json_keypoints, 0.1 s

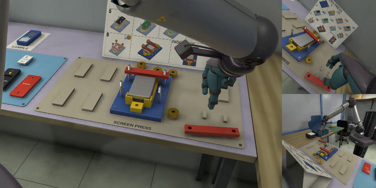R 580 -109 109, 0 0 -100, 79 61 0, 36, tips 15 21 125, 24 73 125, 6 73 125, -10 40 66, -21 39 60. Camera 105 -317 503, 58 53 -62, 68 -73 2
{"arm": {"points": [579.9, -108.8, 229.3, 557.8, -126.2, 109.3, 602.5, -91.8, 109.3], "thumb": [14.9, 21.2, 124.5], "index": [24.1, 72.6, 125.4], "middle": [6.2, 72.7, 125.2], "ring": [-9.8, 40.3, 66.2], "little": [-21.5, 39.1, 59.7]}}

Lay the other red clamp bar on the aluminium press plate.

{"arm": {"points": [576.7, -134.9, 187.6, 554.5, -152.5, 67.6, 599.0, -117.3, 67.6], "thumb": [15.0, 21.0, 124.5], "index": [24.1, 72.8, 125.5], "middle": [6.2, 72.9, 125.2], "ring": [-9.8, 40.5, 65.7], "little": [-21.3, 39.2, 59.8]}}
